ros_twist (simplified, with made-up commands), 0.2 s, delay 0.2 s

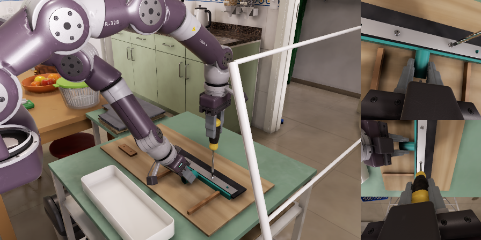R 599 -198 201, 0 0 -100, 98 20 1, 29. L 542 -141 31, 56 -8 -82, -2 -100 9, 28. Base. Camera 21 -712 616, 59 68 -44, 75 -66 -1

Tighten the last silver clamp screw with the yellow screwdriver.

right_twist: {linear: {x: 0.001, y: 0.000, z: -0.019}, angular: {x: 0.02, y: -0.03, z: -0.17}}
right_gripper: {position: 0.019}
left_twist: {linear: {x: 0.000, y: 0.000, z: 0.000}, angular: {x: 0.00, y: 0.00, z: 0.00}}
left_gripper: {position: 0.021}
cmd_vel: {linear: {x: 0.000, y: 0.000}, angular: {z: 0.00}}
